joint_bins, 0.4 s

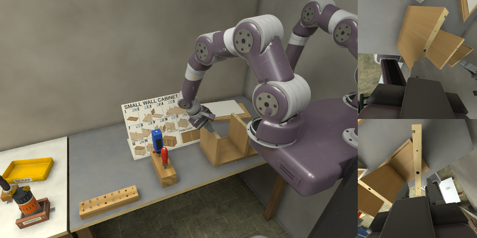R joints 3 56 12 102 29 12 -6, 434 -188 1020, 0 10 -99, -45 -89 -9, 48. L joints 15 38 62 58 49 44 -45, 425 166 1020, -2 -55 -84, 22 -82 53, 0. Torso joints 961. Base. Camera -297 594 1659, 77 -29 -57, -36 -93 -2

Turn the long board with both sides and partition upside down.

118 142 107 131 36 129 255 129 128 127 128 129 128 128 128 0 128 128 128 128
